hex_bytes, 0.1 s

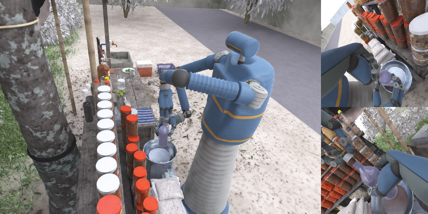R 99 1129 1331, -28 26 -93, -96 0 29, 77, tips 26 21 198, 36 123 199, 7 125 199, -22 123 193. L 88 963 1323, 10 99 8, -10 -7 99, 24, tips 27 -49 197, 42 -95 199, 11 -102 199, -19 -69 90. Camera 1624, 4 55 83, 100 -7 0

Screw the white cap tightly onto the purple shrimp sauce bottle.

8008008008008008009838008008008008008008008008008008008008097F681D7E57D7803F0780280C800800800800800800800800800800
